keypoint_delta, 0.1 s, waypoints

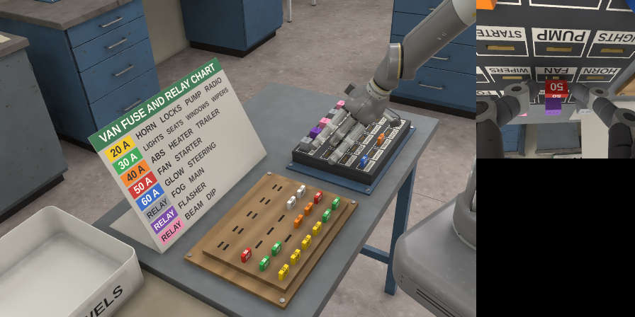R 218 751 1123, -46 86 21, -54 -8 -84, 39, tips 0 -32 176, 30 121 160, 0 30 178, -30 120 161. Camera 799, -5 58 81, 100 9 0

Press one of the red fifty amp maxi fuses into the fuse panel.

R486490508523513480527514488t500500500i500504497m500501500r500506495
